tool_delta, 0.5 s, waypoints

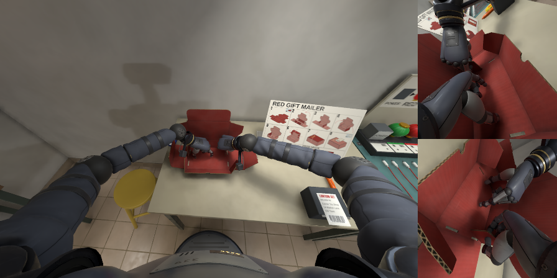R 95 624 455, 19 87 45, -96 7 28, 0, tips 16 36 105, 20 50 106, 6 46 60, -10 43 56, -22 42 51. L -31 640 417, 0 100 2, -99 0 -12, 50, tips 15 -3 125, 15 -92 125, 6 -44 73, -10 -40 65, -21 -39 59. Base. Head 0 50. Camera 1442, 0 76 64, 100 0 0

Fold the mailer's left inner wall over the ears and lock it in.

R511497520502502499500t505521487i504483488m500499502r500500500l501500500 L498524418501500497507t500506500i500496500m500500500l500500500 B500500500 E500499
